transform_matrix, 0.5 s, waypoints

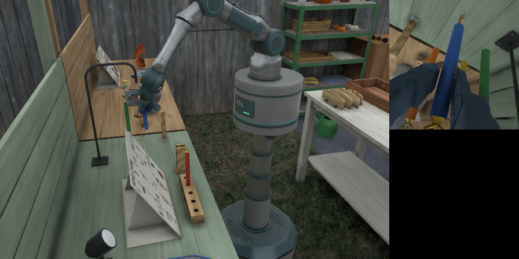R 639 -156 1089, -5 -64 -77, 100 -7 0, 21. Base. Camera 1190 1118 1676, -49 -75 -45, -83 56 -2
matrix: 0.054 0.997 -0.049 0.639 0.767 -0.073 -0.637 -0.156 -0.639 -0.003 -0.769 1.089; gripper: 0.021
base: 0.000 0.000 0.000

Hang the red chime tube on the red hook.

matrix: 0.054 0.997 -0.049 0.643 0.768 -0.073 -0.637 -0.141 -0.639 -0.003 -0.770 1.089; gripper: 0.028
